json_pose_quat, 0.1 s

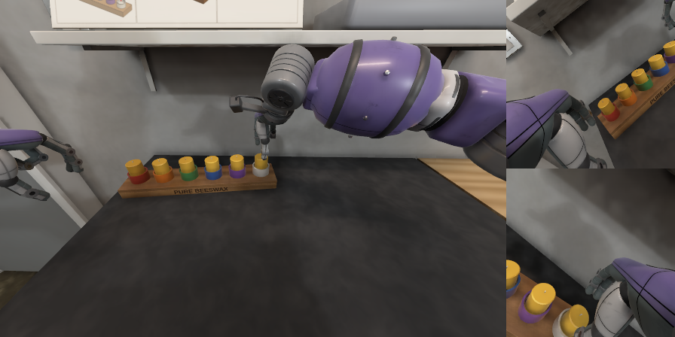R 638 -25 115, 11 1 -99, 99 10 11, 52, tips 15 13 124, 24 80 125, 7 80 125, -10 40 66. L 476 374 132, 20 -2 -98, -97 9 -20, 52, tips 15 -13 124, 24 -80 125, 6 -80 126, -10 -40 66. Base. Head 0 35. Camera 224 0 334, 82 0 -57, 0 -100 0
{"right": {"position": [0.638, -0.025, 0.115], "rotation": [0.037, 0.671, 0.740, 0.042], "gripper": 0.052, "thumb": [0.015, 0.013, 0.124], "index": [0.024, 0.080, 0.125], "middle": [0.007, 0.080, 0.125], "ring": [-0.010, 0.040, 0.066]}, "left": {"position": [0.476, 0.374, 0.132], "rotation": [0.069, -0.669, 0.736, -0.075], "gripper": 0.052, "thumb": [0.015, -0.013, 0.124], "index": [0.024, -0.080, 0.125], "middle": [0.006, -0.080, 0.126], "ring": [-0.010, -0.040, 0.066]}, "base": [0.000, 0.000, 0.000], "head": [0.001, 0.612]}

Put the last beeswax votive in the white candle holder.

{"right": {"position": [0.632, -0.031, 0.116], "gripper": 0.058, "thumb": [0.015, 0.008, 0.124], "index": [0.024, 0.086, 0.125], "middle": [0.007, 0.086, 0.125], "ring": [-0.010, 0.040, 0.065]}, "left": {"gripper": 0.058, "thumb": [0.015, -0.008, 0.124], "index": [0.024, -0.086, 0.125], "middle": [0.006, -0.085, 0.126], "ring": [-0.010, -0.040, 0.065]}}
